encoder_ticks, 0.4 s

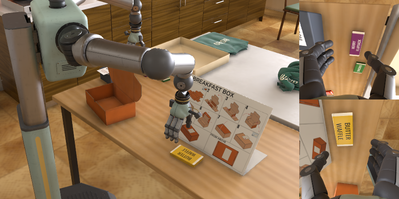R joints 105 63 -124 115 -68 -2 -68, 444 -351 139, -1 0 -100, -89 -46 1, 100, tips 0 -60 145, 23 58 147, 0 58 147, -23 58 147. L joints 99 55 -124 71 -66 14 -53, 565 495 131, -1 -1 -100, 95 32 -1, 75, tips 0 47 145, 23 -45 146, 0 -46 146, -23 -46 147. Torso joints 792. Base. Camera -144 -1427 1011, 33 79 -51, 92 -38 0
3247,2764,632,3352,1271,2025,1269,100,0,-60,145,23,58,147,0,58,147,-23,58,147,3179,2668,635,2857,1292,2208,1440,75,0,47,145,23,-45,146,0,-46,146,-23,-46,147,792,0,0,2048

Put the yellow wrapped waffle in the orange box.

3246,2763,632,3351,1271,2025,1269,101,0,-61,145,23,58,147,0,57,147,-23,58,147,3179,2669,635,2857,1293,2207,1440,76,0,48,145,23,-46,146,0,-45,147,-23,-45,147,792,10,2,2036
